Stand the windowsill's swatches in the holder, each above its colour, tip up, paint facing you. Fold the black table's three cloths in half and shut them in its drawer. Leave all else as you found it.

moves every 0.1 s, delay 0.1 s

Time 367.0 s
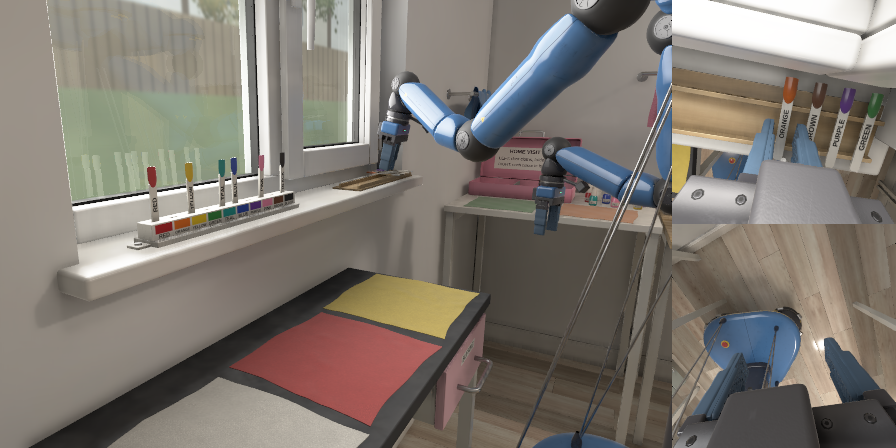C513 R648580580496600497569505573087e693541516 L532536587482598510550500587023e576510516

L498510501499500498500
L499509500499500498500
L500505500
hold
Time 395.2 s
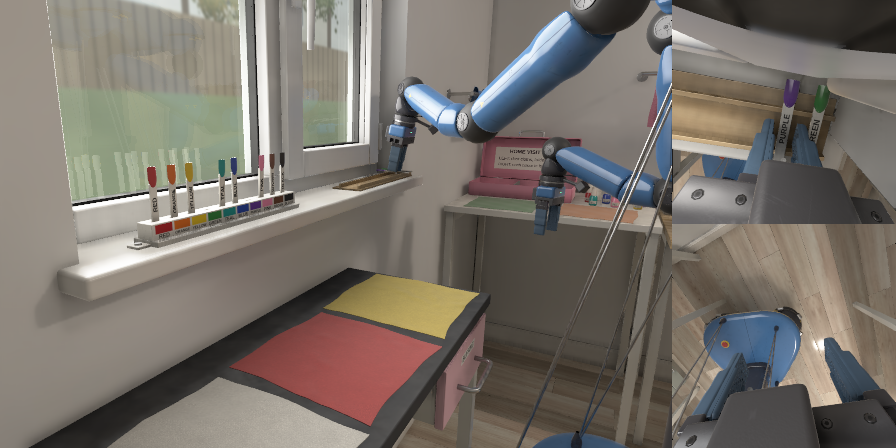C513 R648580580496600497569505573087e693541516 L540539602484598509550500587023e578500525

L500505500500500499500
hold
hold
L500500500500500500497
L500500500500500500497
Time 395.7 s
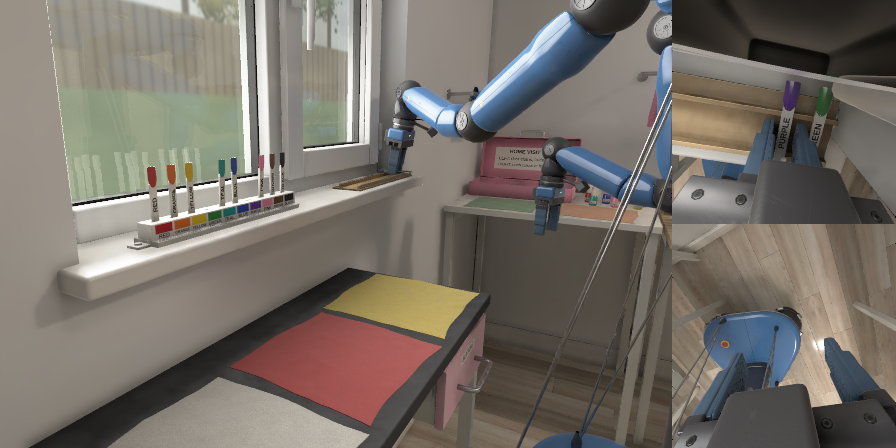C513 R648580580496600497569505573087e693541516 L540540602485599509550500587023e578500525

hold
hold
L500499500500500500497
L500499500500500500497
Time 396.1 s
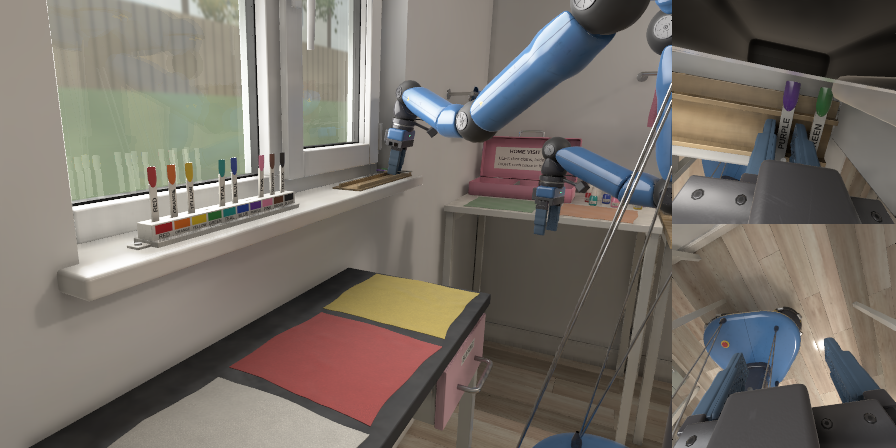C513 R648580580496600497569505573087e693541516 L540540602485599509550500587020e578500525

hold
L500500499500500500497
hold
L500500500500500500497
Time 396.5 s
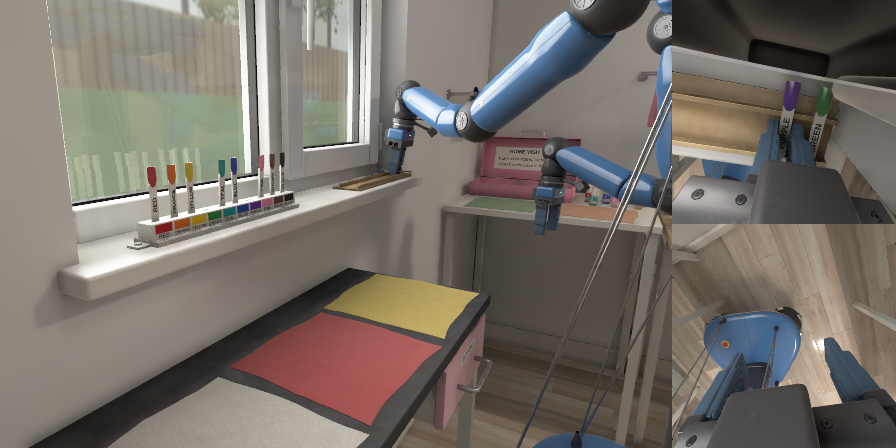C513 R648580580496600497569505573087e693541516 L540540602485599509550500587014e578500525

hold
L500500500500500500497
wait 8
L501493499501500502500
L501486498502500504500
